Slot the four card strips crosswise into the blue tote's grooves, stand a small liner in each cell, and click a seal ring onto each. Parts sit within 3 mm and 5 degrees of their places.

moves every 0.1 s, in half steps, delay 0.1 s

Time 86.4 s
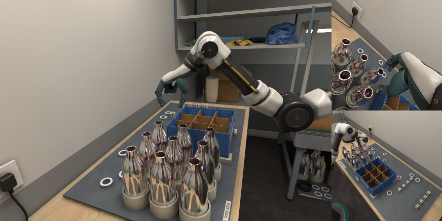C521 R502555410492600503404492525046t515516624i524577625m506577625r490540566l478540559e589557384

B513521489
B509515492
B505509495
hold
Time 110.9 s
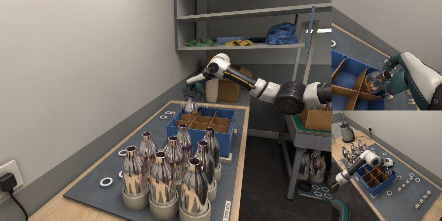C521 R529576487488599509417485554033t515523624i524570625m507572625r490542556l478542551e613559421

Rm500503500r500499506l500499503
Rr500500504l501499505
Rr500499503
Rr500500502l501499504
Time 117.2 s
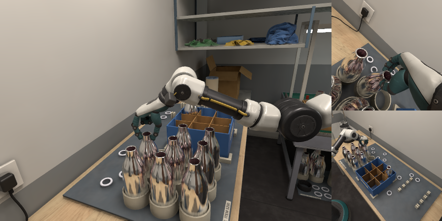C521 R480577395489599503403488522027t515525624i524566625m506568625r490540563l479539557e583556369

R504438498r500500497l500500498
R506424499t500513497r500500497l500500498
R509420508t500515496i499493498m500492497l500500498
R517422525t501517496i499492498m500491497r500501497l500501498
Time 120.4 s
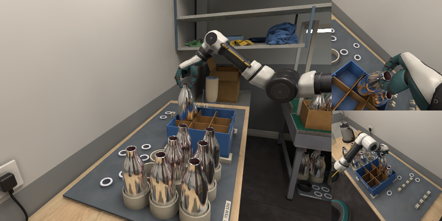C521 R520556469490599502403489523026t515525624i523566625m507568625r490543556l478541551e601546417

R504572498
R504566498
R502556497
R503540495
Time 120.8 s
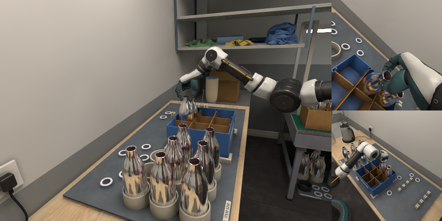C521 R520571469490599502403489523026t515525624i523566625m507568625r490543556l478541551e606555418

R503524495
R502508497
hold
hold
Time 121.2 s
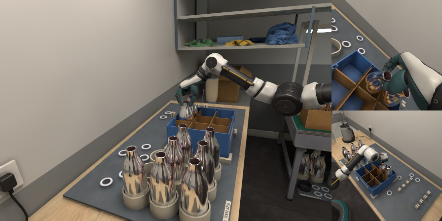C521 R520576469489599502403489523026t515525624i523566625m507568625r490543556l478541551e608558418

Rt500513497i500494498m499492497
Rt500505499i500498499m500497499
Rt500499500i500501500m500501500
Rt500497500i499504500m500503500
Rt500495500i499505500m500505500
Rt500493500i500509500m500508500r500498504l500499502
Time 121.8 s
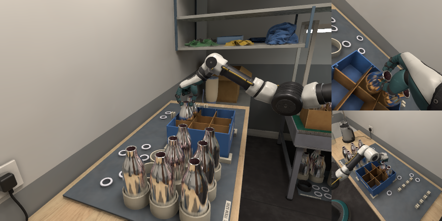C521 R520576469490599502403489523031t515523624i523568625m506570625r490543556l478541551e607558418

Rt500495500i500507500m500505500r500499503l501498505
Rt500498500r500498507l500499504
Ri500501500r500499504
Rr500500504l500500502
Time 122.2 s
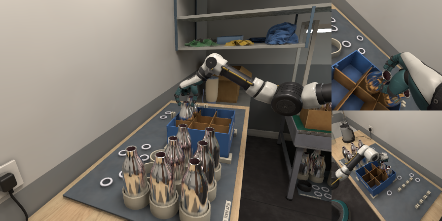C521 R520576469490599502403489523043t515517624i523576625m507576626r490541561l478540555e607558417

Rr500500502
Rr500500502l501500502
Rr500500502
Rr500500502l500500502
R504486498t500499500i500501500m500501500r500499501
R504468498
R499450490m500501500l501499501
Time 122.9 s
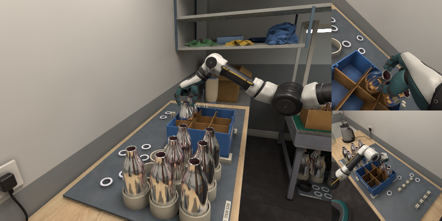C521 R520575469490599502403489523043t515517624i523576625m507576626r490541566l478540559e607558418

R493444477502498501500
R481450452
R465462425501496503500
R454474404501494503500
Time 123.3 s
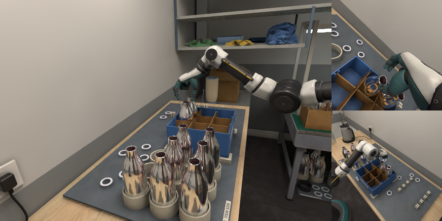C521 R518567465489599503403489522045t515517624i523577625m507577626r490540566l479539560e604555416

R449484394502494504500
R449488394501494506500
R451492395501494506500
R452492396500494504500
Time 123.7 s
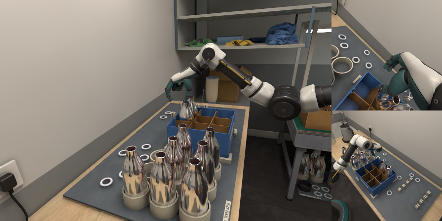C521 R508563447486599503403486518045t515517624i523577625m507577626r490540566l479539560e598558406

R451492395500496504500
R449492394501496506500
R449494394502494504500
R449494394502494504500
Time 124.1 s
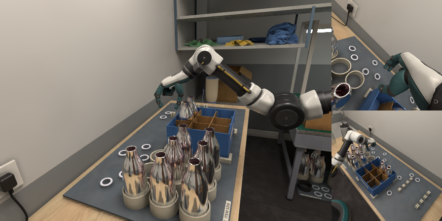C521 R498563427483599503403483515045t515517624i523577625m507577626r490540566l479539560e591560393

R449494394500494504500
R449498394500494504500
R451498395501494506500
R451498395501494506500
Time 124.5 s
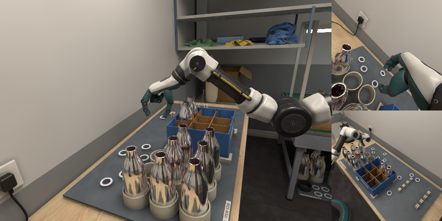C521 R488562406481598502402481511045t515517624i523577625m507577626r490540566l479539560e586558379

R451500395501494506500
R451502395501494506500
R451510398501496506500
R459518415500496504500
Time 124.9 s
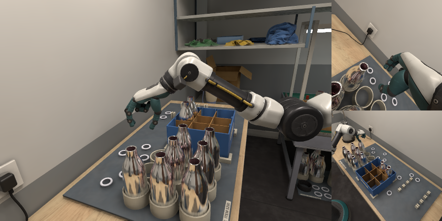C521 R478563387478597502403478507045t515517624i523577625m507577626r490540566l479539560e582554366

R474526441
R489522469
R499512487
hold
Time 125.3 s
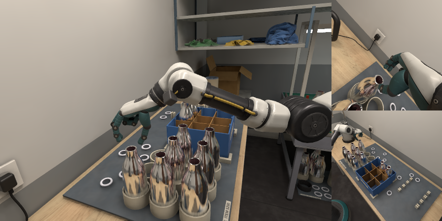C521 R471568374476597502403476505045t515517624i523577625m507577626r490540566l479539560e581551360

hold
hold
R500514496
R500530496501500503500
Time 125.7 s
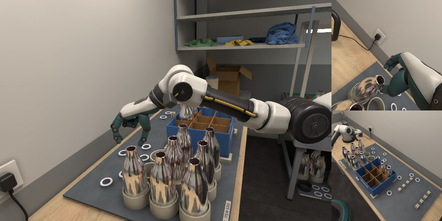C521 R471569374476597501403476505045t515517624i523577625m507577626r490540566l479539560e581551359

R502542497
R503536499
R503522499
hold
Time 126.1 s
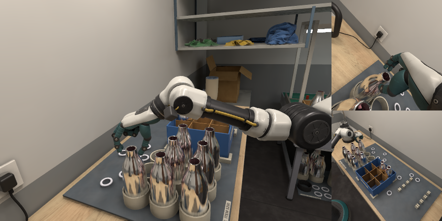C521 R471576374475597502403475505045t515517624i523577625m507577626r490540566l479539560e582555359

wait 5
R503496499
hold
hold
hold
Rt500505500i500496500m500494500
hold
Rt500505500i500496500m500494500
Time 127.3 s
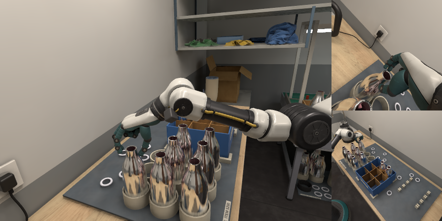C521 R471577374475597502403475505043t515518624i523576625m507576626r490540566l479539560e583556359

Rt500504500i500496500m500494500
Rt500504500i500496500m500494500
Rt500501500i500496500m500494500
Rt500499500i500496500m500500499
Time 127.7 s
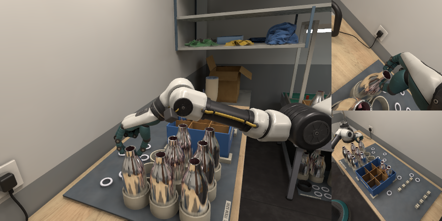C521 R471577374475597502403475505032t515522625i523570625m507568626r490540566l479539560e583556359

R502498497i500496500
Ri500496500
Rt500505499i500499500m500497500
Rt501513498i500497499m500494499r500501498l500501498
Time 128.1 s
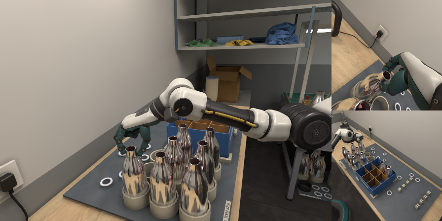C521 R471577374475597502403475505032t515520625i524567625m507568625r490540566l479539560e583555359

Rt502519496i499494498m499491498r500500497l501500497
R502488497t502517496i499493498m499492497r500500497l501500497
R502474497t501513497i499494498m500493497r500500497l501500497
R502452497r500500497
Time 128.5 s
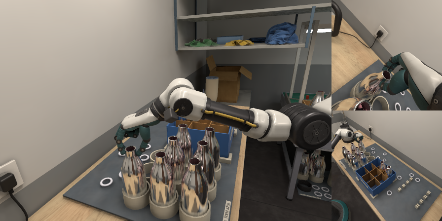C521 R471577374475597502403475505028t515524624i524567625m506566625r490540563l479539557e583555359

R504434498r500500497l500500498
R506426502t501514497r500500497l500500498
R509432508t501516496i499493498l500500498
R518436528t501518495i499492498m499492497r500501497l500501498
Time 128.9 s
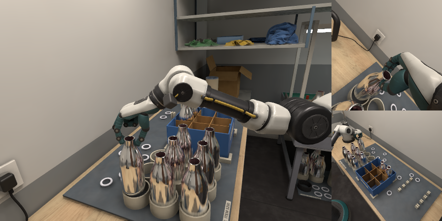C521 R471567374475597502403475505028t515523624i524566625m507566625r490540560l479539554e581551359

R531442553t501519495l500501498
R544448576
R553456588r499501499l500501499
R556460595499498497500
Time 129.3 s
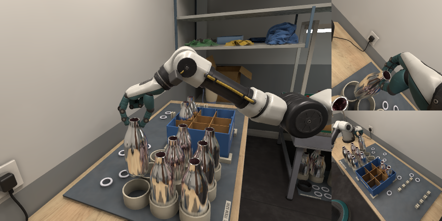C521 R476556383475597502403475505027t515524624i524567625m506566625r490541557l479540552e581550365

R556464595
R556464595r500502499l500501499
R556466595
R558466596
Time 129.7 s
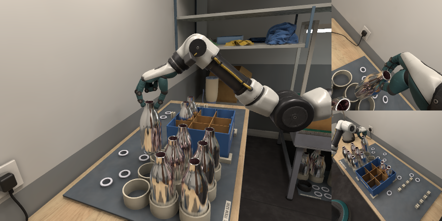C521 R486550402476597501403476505027t515524624i524567625m506566625r490542556l478541551e583552378

R556468598501500498500
R558468599
R556468598
R556472595
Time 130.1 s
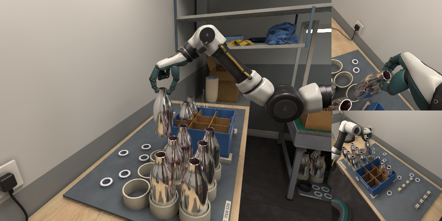C521 R497544422476597502403476504027t515524624i524567625m506566625r490543556l478542551e587551393

R555476592
R551482584499500497500t500518496
R544488573
R536498556
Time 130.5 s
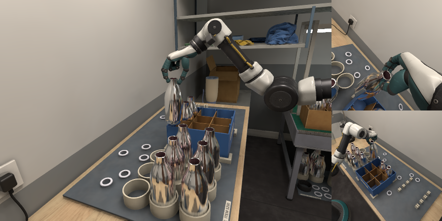C521 R507541440477597501403477504027t515524624i524567625m506566625r490543556l478542551e593548406

R527506539
R517508522
R510504511
R504502500
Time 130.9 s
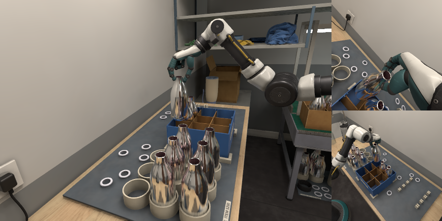C521 R512542450478597501403478504027t515524624i524566625m506566625r490543556l478542551e597547412

hold
R502496497
hold
hold
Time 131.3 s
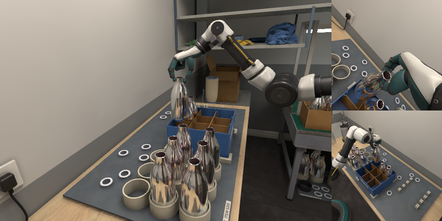C521 R512543450478597501403478504027t515524624i524566625m506566625r490543556l478542551e598548412

R506510499
R507528500
R509546501
R509556501
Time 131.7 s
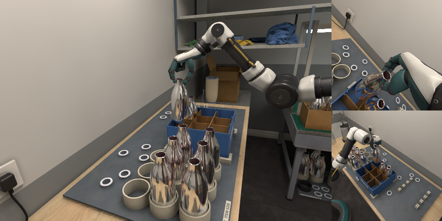C521 R512545450478597501403478504027t515524624i524566625m506566625r490543556l478542550e599550413

R506566499
R504570498
R502572497
R502572497
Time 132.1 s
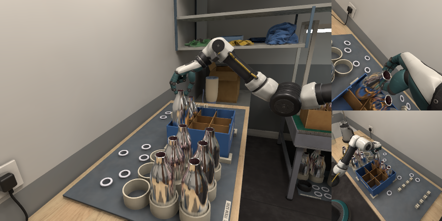C521 R513558451478597501403478504027t515524624i524566625m506566625r490543556l478542550e604558414

R502566497
R502556497
R504538498
R504524498
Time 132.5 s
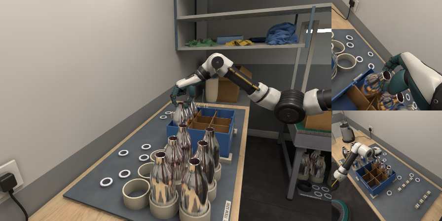C521 R513572451478597501403478504027t515524624i524566625m506566625r490543556l478542550e609565414

hold
R502500497
hold
hold
Rt500509498i499496499m500496499
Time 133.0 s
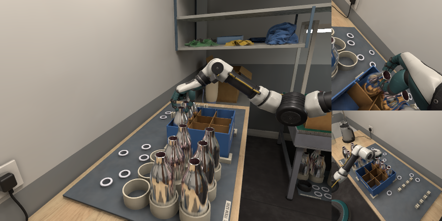C521 R513576451478597501403478504027t515524624i524566625m506566625r490543556l478542551e610567414

Rt500501500i500499500m500499500
Rt500498500i500502500m500502500
Rt500496500i500504500m500504500
Rt500494500i500508500m500509500r500499502l500499501
Rt500496500r500497503l501498505
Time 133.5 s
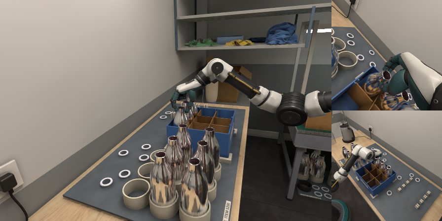C521 R513576451478597501403478504033t514521625i523569625m506568625r490543556l478542550e610567414

Rt501499500r500499505l500499504
Rr500499503l500500504
Rr500500502l501499504
Rr500500502
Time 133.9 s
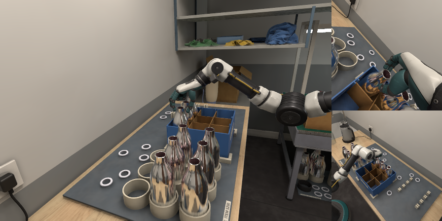C521 R513576451478597501403478504043t515518625i524575625m506576625r490541560l478541555e610567414

Rr500500502l501499503
Rr500500502
Rr500500502
R502494497t500499500i500502500m500501500r500500502l500500501
R502480497r500500502
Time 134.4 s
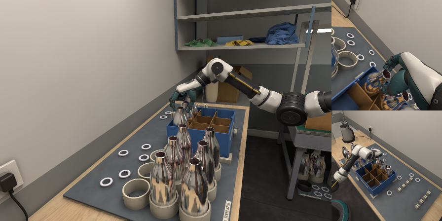C521 R513576451478597501403478504043t515518625i524575625m506576625r490541564l479539559e610567414

R502462497
R502444489501500498500
R501440477
R499448445500500496500
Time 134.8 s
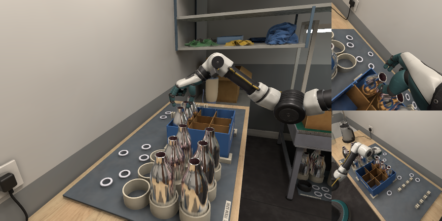C521 R513569450478598501403478504045t515517625i524577625m506577625r490541565l479539560e608565414

R498464418499502494500
R497478396500500493500
R496486391500500493500
R497492389498500492500
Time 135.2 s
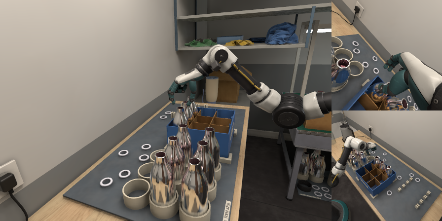C521 R513563435482598502402482505045t515517625i524577625m506577625r490541565l479539560e604566408

R498498392498500492500
R498506399500500493500
R498514411500500493500
R498522437
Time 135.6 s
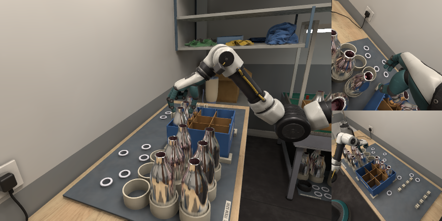C521 R512564415486599501401486505045t515517625i524577625m506577625r490541565l479539560e598571394

R499528464
R501520487
hold
hold
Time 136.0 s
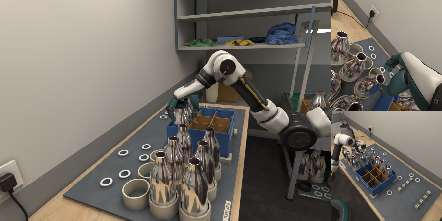C521 R511568408488599501401488505045t515517625i524577625m506577625r490541565l479539560e597575387

hold
R502496497501500498500
hold
hold
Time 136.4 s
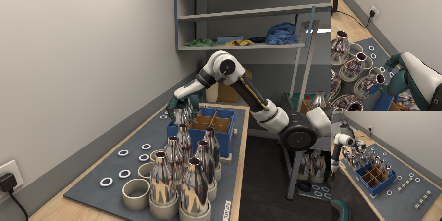C521 R512568408489599501401489505045t515517625i524577625m506577625r490541565l479539560e597575387

R504514498
R505530496499500502500
R505542496
R502536497
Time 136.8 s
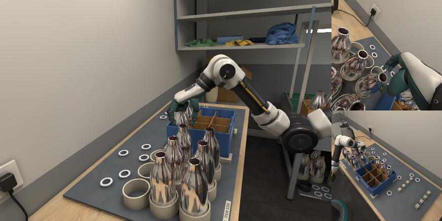C521 R512573408489599501401488505045t515517625i524577625m506577625r490541565l479539560e599576387

R502522497
hold
R502498497
hold
hold
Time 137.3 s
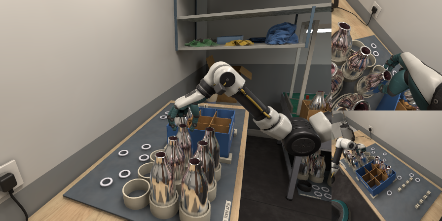C521 R512577408488599500401488505045t515517625i524577625m506577625r490541565l479539560e601579387

Rt500506500i500496500m500495500
hold
Rt500506500i500496500m500495500
Rt500505500i500496500m500495500
Rt500505500i500496500m500495500
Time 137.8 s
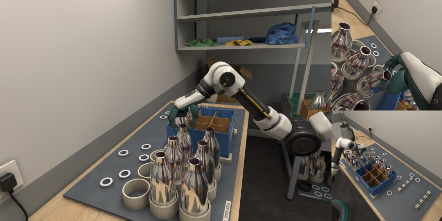C521 R512577408488599500401488505034t515523625i524573625m506571625r490541565l479539560e601579387

Rt500505500i500496500m500495500
Rt500500499i500496501m500500499
Ri500496500m500500499
Ri500495500
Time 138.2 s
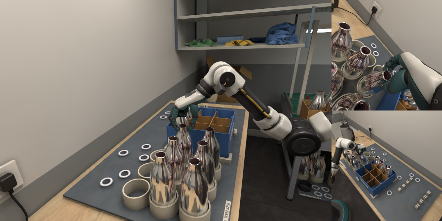C521 R512577408488599500401488505030t515524625i524568626m506570625r490541565l479539560e601579387

Rt500504499i500498499m500498499
Rt501511498i499497499m500496499r500500499l500500498
Rr500500497l501500497
R502486497t501510498i499496499m500496499
